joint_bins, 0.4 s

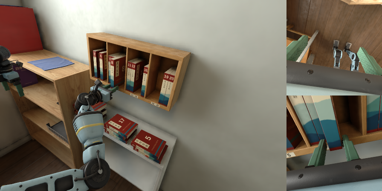R joints 90 34 -46 100 -9 -63 60, 739 -252 296, 99 -15 0, -15 -99 -1, 36. L joints 133 48 -83 103 101 -103 56, 505 249 222, 0 0 -100, 0 -100 0, 110. Torso joints 332. Base. Camera 128 -628 685, 82 25 -52, 36 -93 12

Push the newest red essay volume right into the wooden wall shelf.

125 145 131 161 137 109 126 84 128 128 128 128 128 128 128 255 128 128 128 128
